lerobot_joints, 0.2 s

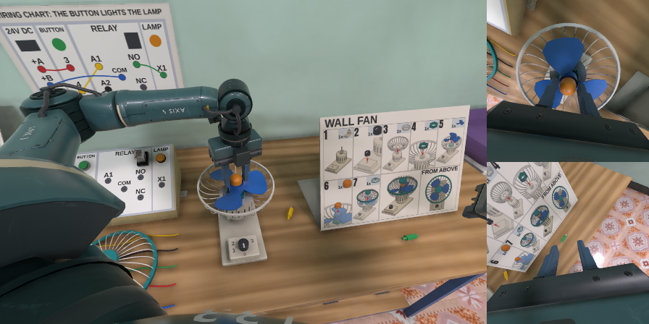R joints 79 47 -77 118 -130 85 70, 519 -171 218, 61 -1 -79, -1 -100 0, 36. L joints 75 63 -77 113 -96 93 107, 411 284 145, -1 1 -100, 85 -53 -1, 38. Torso joints 406. Base. Head 34 41. Camera 99 48 542, 62 43 -66, 57 -82 0
{"right_j1.pos": 79.2, "right_j2.pos": 46.9, "right_j3.pos": -77.2, "right_j4.pos": 118.4, "right_j5.pos": -129.9, "right_j6.pos": 85.0, "right_j7.pos": 70.2, "right_grip.pos": 33, "left_j1.pos": 74.7, "left_j2.pos": 63.4, "left_j3.pos": -77.0, "left_j4.pos": 113.5, "left_j5.pos": -96.3, "left_j6.pos": 92.7, "left_j7.pos": 107.3, "left_grip.pos": 34, "t1.pos": 406.3, "forward.pos": 0.0, "left.pos": 0.0, "turn_left.pos": 0.0, "pan.pos": 34.4, "tilt.pos": 41.3}

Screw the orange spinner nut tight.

{"right_j1.pos": 79.2, "right_j2.pos": 46.9, "right_j3.pos": -77.2, "right_j4.pos": 118.4, "right_j5.pos": -129.9, "right_j6.pos": 85.0, "right_j7.pos": 70.2, "right_grip.pos": 33, "left_j1.pos": 74.6, "left_j2.pos": 63.8, "left_j3.pos": -76.8, "left_j4.pos": 113.7, "left_j5.pos": -96.2, "left_j6.pos": 92.1, "left_j7.pos": 107.2, "left_grip.pos": 0, "t1.pos": 406.3, "forward.pos": -0.1, "left.pos": 0.0, "turn_left.pos": 0.0, "pan.pos": 34.4, "tilt.pos": 41.3}
